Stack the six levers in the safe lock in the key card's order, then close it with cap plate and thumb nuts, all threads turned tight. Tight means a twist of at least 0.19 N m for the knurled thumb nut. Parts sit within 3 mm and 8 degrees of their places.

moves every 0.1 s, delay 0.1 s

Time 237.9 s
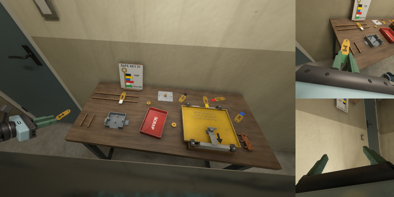C549 R533500332444535575423509437110e613538287 L390620323550555567580500440018e356524242

B497511536
B498508526
B499505515
hold
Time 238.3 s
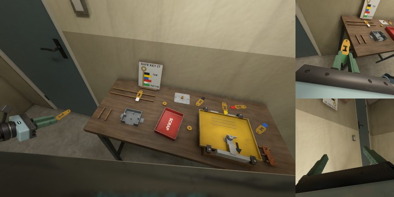C549 R533500332444535575423509437110e615538285 L390620323550555567580500440018e357524244

hold
B500500500
Le499502497
Le497506491
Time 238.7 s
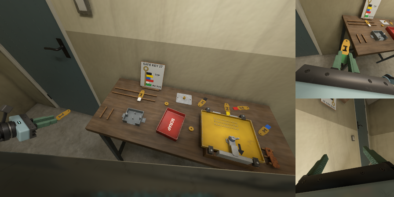C549 R533500332443535575423509437110e615538284 L390619323550555567580500440018e356524244

Le496509488
Le496510487
Le497508489
Le498506492
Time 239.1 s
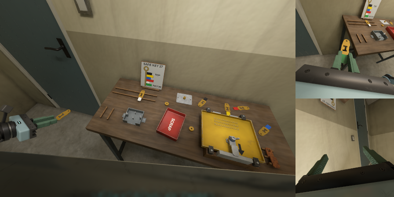C549 R533500332443535575423509437110e615539285 L390620323550555567580500440018e355528239

Le498506492
Le498506492
Le498508492
hold
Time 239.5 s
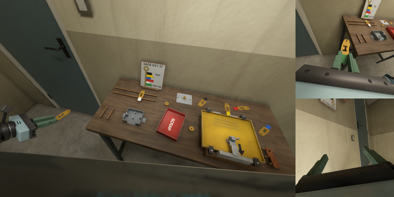C549 R533500332443535575423509437110e615538285 L390620323550555567580500440018e354531236

Le499506494
L499500499e499506492
Le499507493
hold
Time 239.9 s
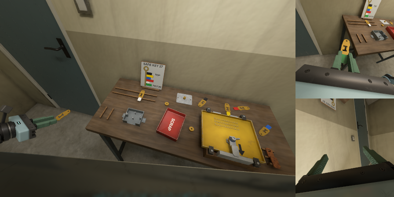C549 R533500331443535575423509437110e615538284 L390619322550555567580500440018e354533232

hold
hold
hold
hold
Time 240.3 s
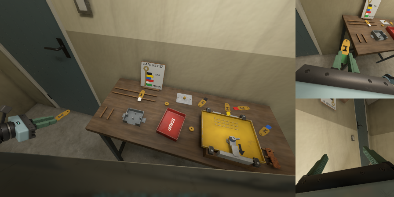C549 R533500331443535575423509437110e615538284 L390619322550555567580500440018e354533232

hold
L500511503500499500500
L499524507500498500500
L498537511501497499500
L498545512501497500500
